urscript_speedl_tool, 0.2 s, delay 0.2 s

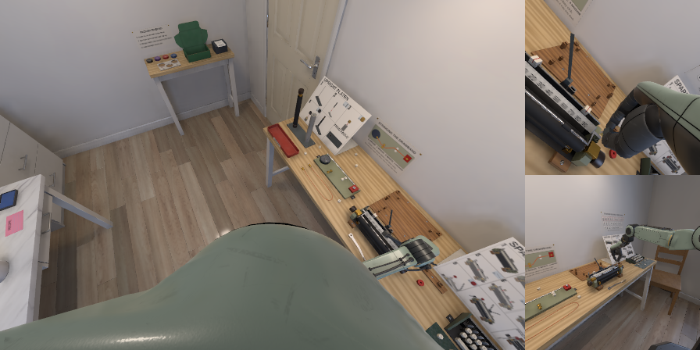R 600 868 169, 13 98 -17, 87 -3 48, 0, tips 21 43 148, 23 68 150, 8 54 76, -13 52 67. Base. Camera 1001, 0 84 54, 100 0 0

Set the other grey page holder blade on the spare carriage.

speedl(in_tool([0.192, 0.094, -0.007, 0.00, -0.22, 0.16]), a=5)
rq_move(255)
set_thumb([0.000, 0.000, 0.000])
set_index([0.000, 0.000, 0.000])
set_middle([0.000, 0.000, 0.000])
set_ring([0.000, 0.000, 0.000])
set_base([0.000, 0.000, 0.00])
